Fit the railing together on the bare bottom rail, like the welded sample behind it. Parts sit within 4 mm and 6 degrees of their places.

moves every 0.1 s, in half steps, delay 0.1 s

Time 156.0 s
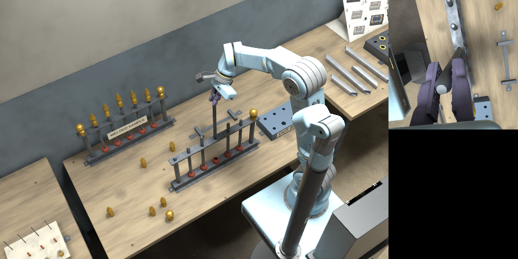C552 R497781503460588476449500586013e563705454

R502508500
hold
hold
R500522500498498500500
R500546502
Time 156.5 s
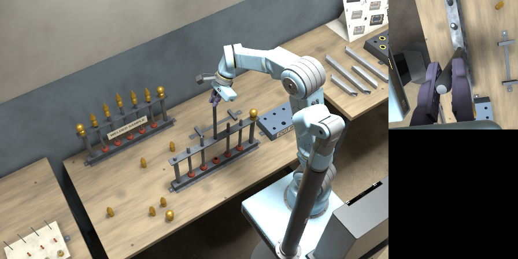C552 R497783503460588475448500586013e563705455

R498556502
R500558498
R502560498
R502560500
R502560500
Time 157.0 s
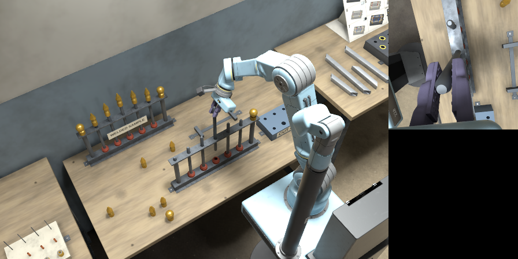C552 R497800503460588475448501585013e557708460

R502558500
R500550500
R500542498
R500528498
R502518500
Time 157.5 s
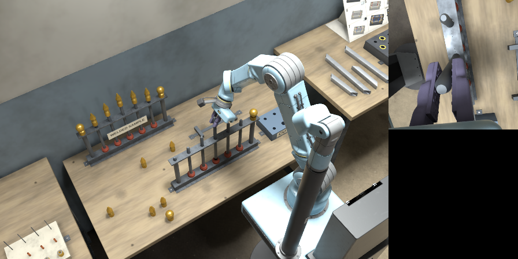C552 R497815503460588475448501585013e551712467

R502512500
R500510500
R500512500
R502516500e486508506
R502524500
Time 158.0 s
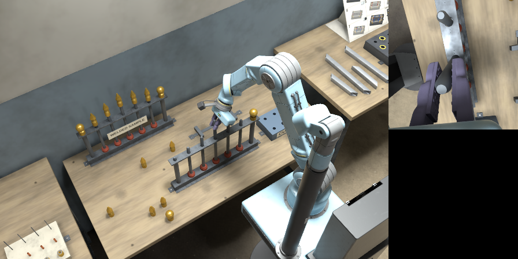C552 R497819503460588475448501585013e549713469

R500528500
R500532500
R500532500
R500526500
R502518500
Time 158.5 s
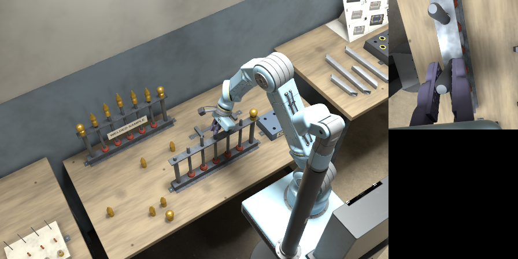C552 R497827503460588475448501585013e545717473

R502508500
hold
hold
R500504498500498498513
hold
hold
